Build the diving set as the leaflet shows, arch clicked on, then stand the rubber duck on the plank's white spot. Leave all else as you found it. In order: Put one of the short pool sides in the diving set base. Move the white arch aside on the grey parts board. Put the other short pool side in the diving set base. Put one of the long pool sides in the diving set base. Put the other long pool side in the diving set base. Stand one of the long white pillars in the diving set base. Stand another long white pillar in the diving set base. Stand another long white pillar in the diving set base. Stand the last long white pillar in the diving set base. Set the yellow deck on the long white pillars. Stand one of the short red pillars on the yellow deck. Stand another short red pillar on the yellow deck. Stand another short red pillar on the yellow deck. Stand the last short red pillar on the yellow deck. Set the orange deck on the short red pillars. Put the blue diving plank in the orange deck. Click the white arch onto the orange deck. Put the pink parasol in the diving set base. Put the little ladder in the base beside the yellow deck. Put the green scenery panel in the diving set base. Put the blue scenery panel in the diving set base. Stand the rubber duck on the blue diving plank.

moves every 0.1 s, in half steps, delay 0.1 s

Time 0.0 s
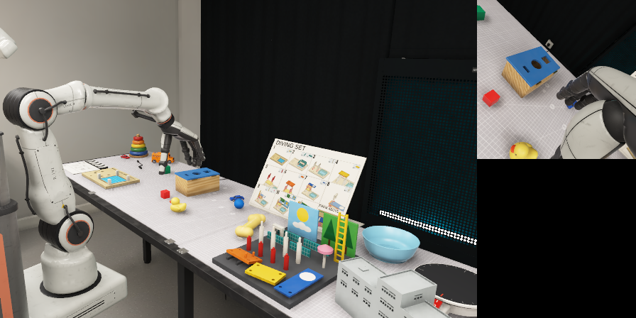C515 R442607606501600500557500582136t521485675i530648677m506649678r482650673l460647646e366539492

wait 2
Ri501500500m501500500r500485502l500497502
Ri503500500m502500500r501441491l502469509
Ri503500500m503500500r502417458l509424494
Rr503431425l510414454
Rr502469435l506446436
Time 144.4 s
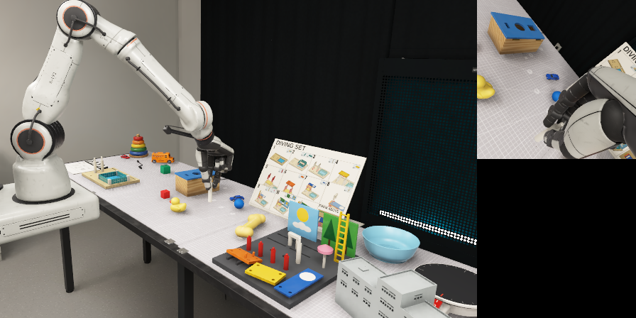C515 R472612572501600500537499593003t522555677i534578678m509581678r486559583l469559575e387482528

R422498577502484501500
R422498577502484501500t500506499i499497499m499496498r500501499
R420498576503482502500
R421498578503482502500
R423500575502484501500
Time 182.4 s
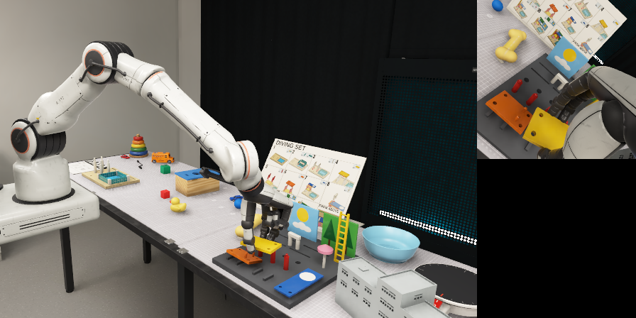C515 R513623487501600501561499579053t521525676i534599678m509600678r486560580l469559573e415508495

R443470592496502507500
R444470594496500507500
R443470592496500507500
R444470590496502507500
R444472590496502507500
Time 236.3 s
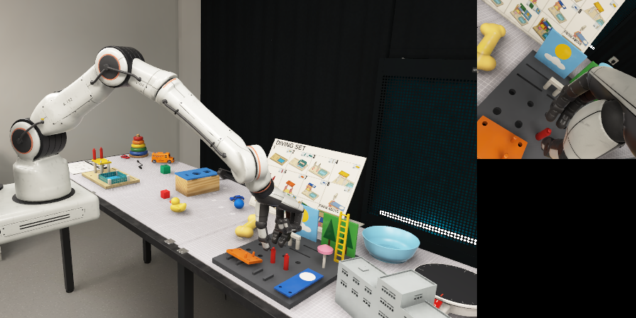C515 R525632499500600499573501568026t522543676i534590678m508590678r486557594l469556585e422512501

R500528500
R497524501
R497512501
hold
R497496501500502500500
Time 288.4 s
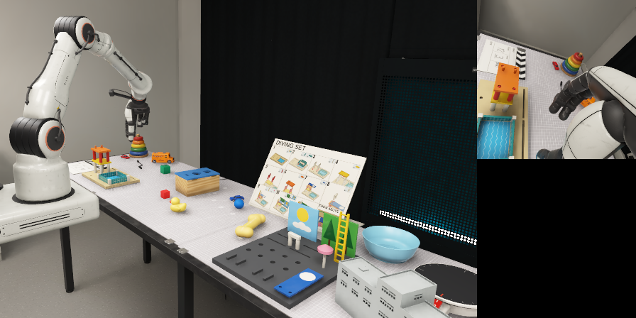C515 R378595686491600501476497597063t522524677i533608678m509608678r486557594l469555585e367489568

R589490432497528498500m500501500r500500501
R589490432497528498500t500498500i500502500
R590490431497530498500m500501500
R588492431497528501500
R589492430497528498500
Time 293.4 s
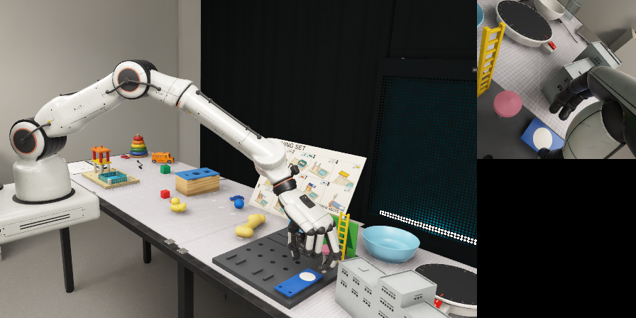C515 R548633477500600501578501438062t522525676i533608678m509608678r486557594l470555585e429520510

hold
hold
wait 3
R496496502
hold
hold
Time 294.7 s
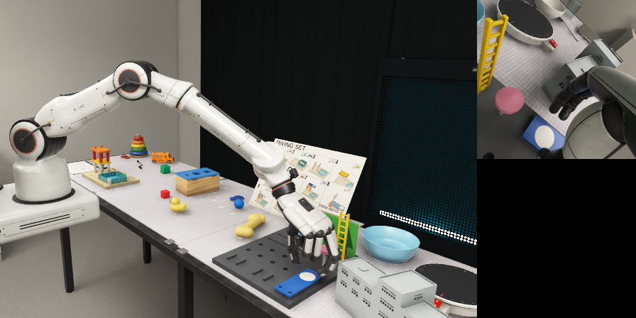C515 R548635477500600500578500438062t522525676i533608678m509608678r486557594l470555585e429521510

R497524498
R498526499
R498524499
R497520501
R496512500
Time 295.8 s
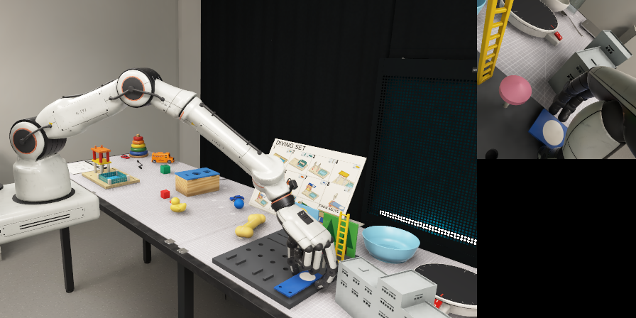C515 R548643477500600501578501438055t522528676i533605678m509604678r486557594l470555585e432525509

Ri500496500m500499500
Rt500499500i500501500
Rt500506499i500498499m500496498r500500498l500500499
Rt501513498i499494499m500492498r500500496l501500496
Rt501519497i499491499m500489497r500500496
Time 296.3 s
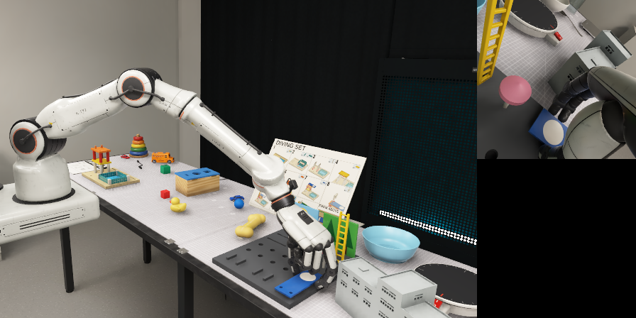C515 R548643477500600500578500438051t521531676i534603677m509603678r486557593l470555584e432525509

Ri499490499r500500496l501501496
R497492501t502518496i499488498m500490497r500500496l501501496
R497480501r500500496
R497468501r499501496l500501497
R498462499m499491498r499501496l500501497
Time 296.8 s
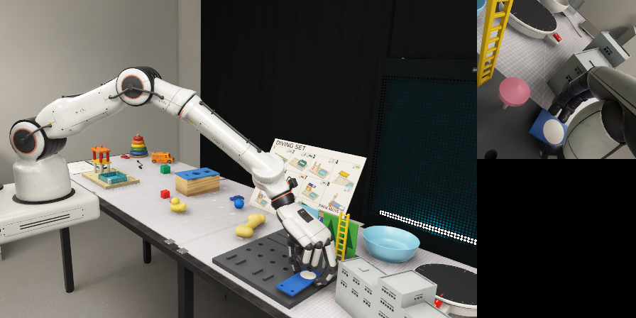C515 R548641477500600500578500438047t521533676i534602678m509600677r487557586l471556578e431524510

R498464499
R500466500r500501496l500501497
R497476501
R497488501
Rr499502499l500501498
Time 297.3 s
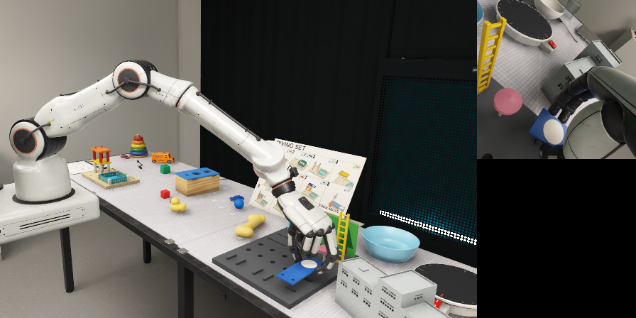C515 R548634477500600500578500438047t521533676i534602678m509600678r486558581l469558573e429520510

hold
hold
R497480501r500502499
R497464501
R497456501
R497466501
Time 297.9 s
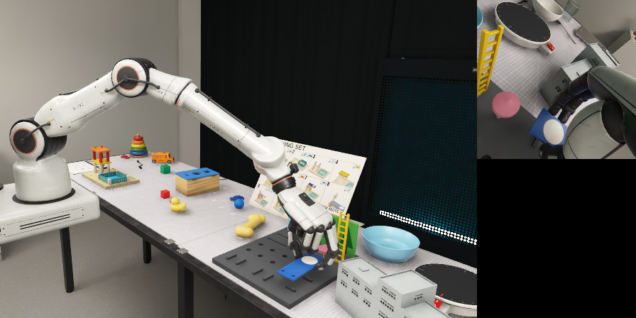C515 R548630477500600500578500438047t521533676i534602678m509600678r486561580l469559572e428518510

R498478499
hold
R497498501
hold
B500501500
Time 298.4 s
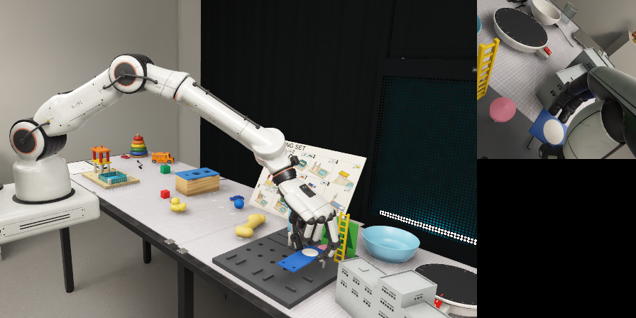C515 R548625477500600500578500438047t521533676i534602678m509600678r486561579l469559572e427516510

B500509500
B500524500
B500540500
B501549500
B501551500
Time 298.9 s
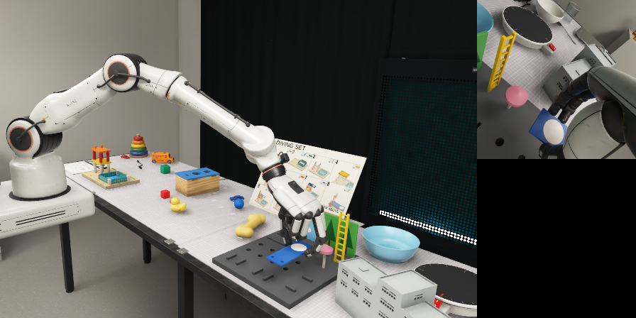C515 R539625486500600501578501438047t521533676i534602678m509600678r486561579l469559572e420516517

B500544500
B500532500
B500517500
hold
hold
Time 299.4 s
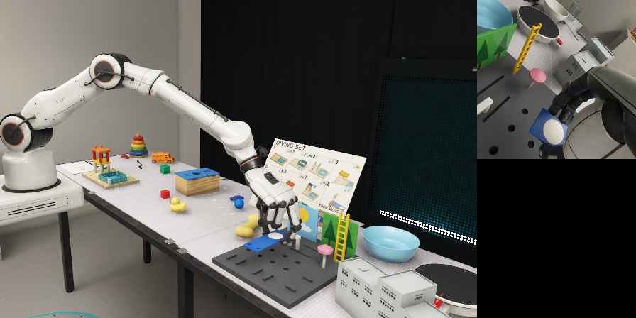C515 R527625499500600500578500438047t521533676i534602678m509600678r486561579l469559572e406516532

hold
hold
R484492516500504500500
R467490532500506500500
R452490548498510499500
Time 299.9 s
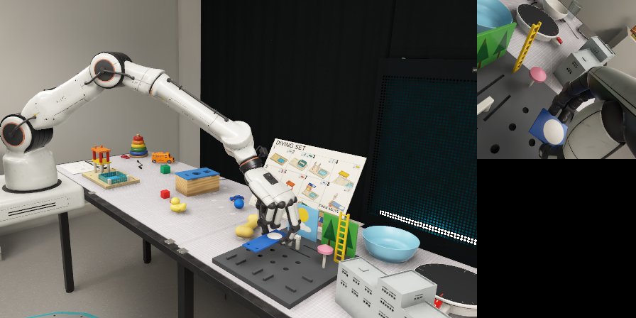C515 R526625501500600501577500436047t521533676i534602678m509600678r486561579l469559572e406515533

R442490561500514500500
R432488571499516502500
R422488579499518502500
R421488581499518502500
R420490583501518503500
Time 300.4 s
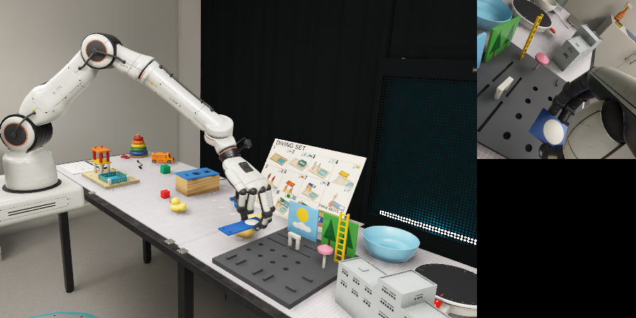C515 R508622519502600500567499426047t521533676i534602678m509600678r486561579l469559572e397502542

R423490582501518503500
R420490583501520503500
R421488581500520504500
R420488583501520505500
R422490584502518504500
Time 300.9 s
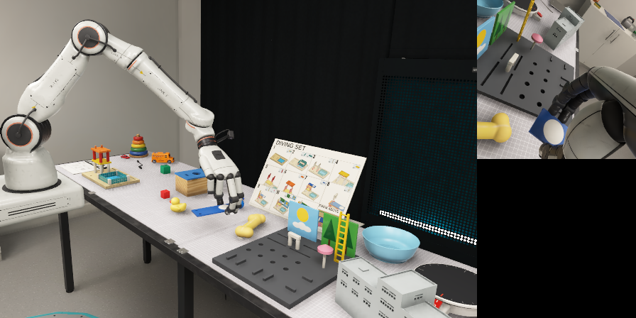C515 R488620542502600499553499415047t521533676i534602678m509600678r486561579l469559572e385493553

R423490582502518504500
R421490581500520504500
R420490583501520503500
R420490583502520504500
R423490582502520504500
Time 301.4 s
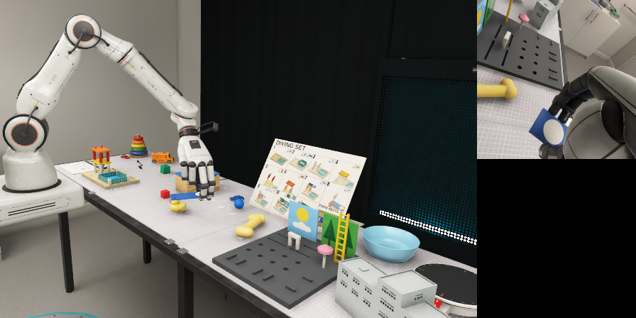C515 R467617564502600499536498407047t521533676i534602678m509600678r486561579l469559572e376488562

R422490584501520505500
R420490583501520505500
R424490580502520504500
R420490583502520504500
R420490583502520504500
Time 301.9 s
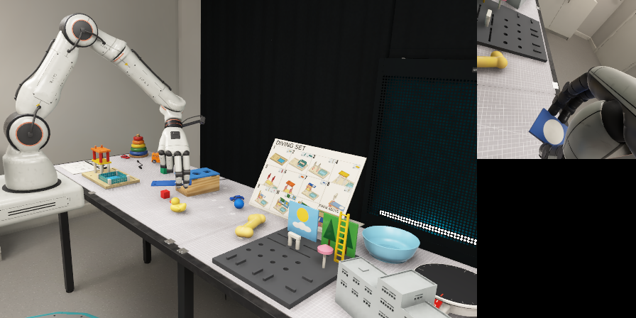C515 R446614586502600499517499402047t521533676i534602678m509600678r486561579l469559572e369487570

R420490583502522504500
R420490583502522504500
R420490583502520504500
R423490582502520504500
R421490581502520504500
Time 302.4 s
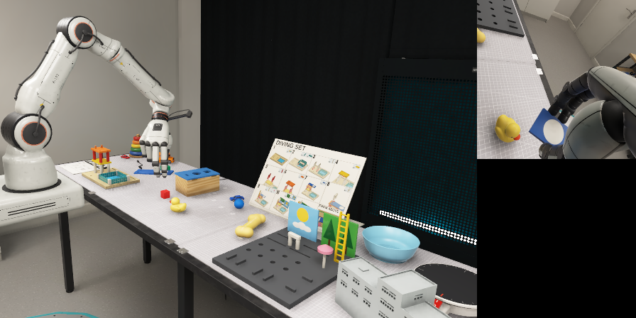C515 R425611608502600499498499400047t521533676i534602678m509600678r486561579l469559572e364488579

R424490580502520504500
R420490583502520504500
R421490581502520504500
R421490581503520502500
R424490580503520502500
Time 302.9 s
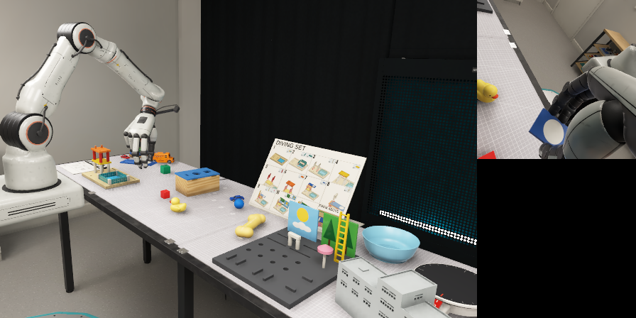C515 R404609631501600498478498402047t521533676i534602678m509600678r486561579l469559572e360492589

R422490579502520504500
R422488579502520504500
R422488579503520502500
R421490581503518502500
R421490581502518504500
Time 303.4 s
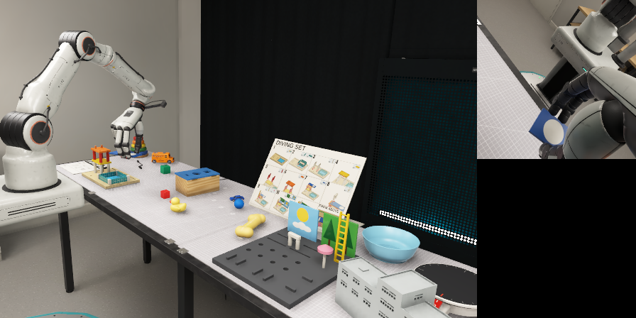C515 R384606653501600498460499408047t521533676i534602678m509600678r486561579l469559572e356498599

R422488579505518503500
R422488579505518503500
R423488578503518502500
R424490580503520502500
R425488579503518502500
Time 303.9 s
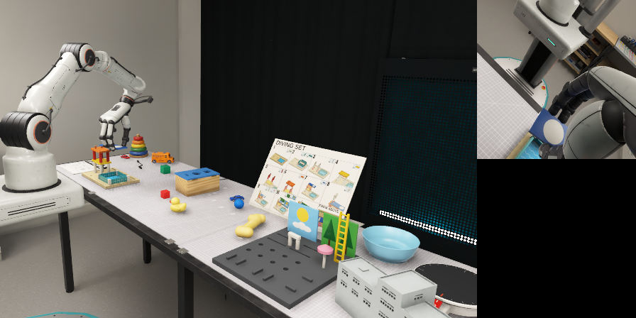C515 R363603675501600498445498417047t521533676i534602678m509600678r486561579l469559572e351508611

R424490576503516502500
R435498566503514502500
R451508550505512503500
R471522529
R491528511
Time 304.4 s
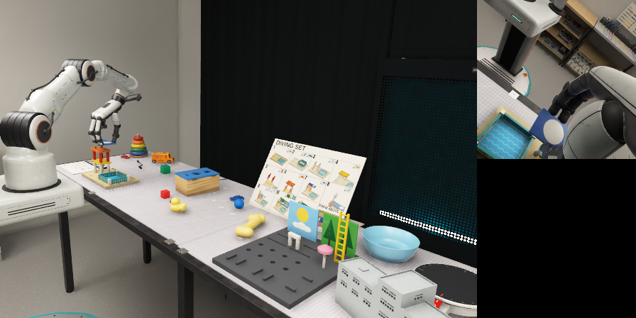C515 R346604693500600497434498425047t521533676i534602678m509600678r486561579l469559572e346522622

R499518502
hold
hold
hold
hold
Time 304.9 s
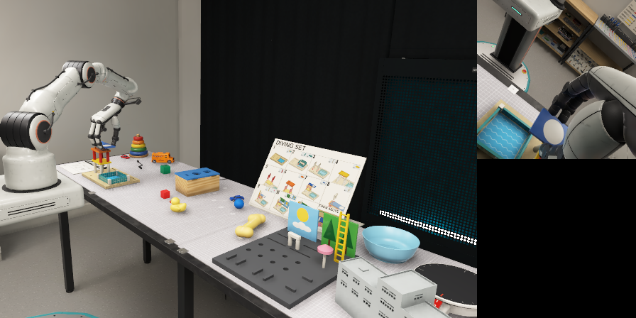C515 R346607694500600499434499425047t521533676i534602678m509600678r486561579l469559572e346523623

Ri498488498m500492498
R502498497
hold
R500498496
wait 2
R500504496
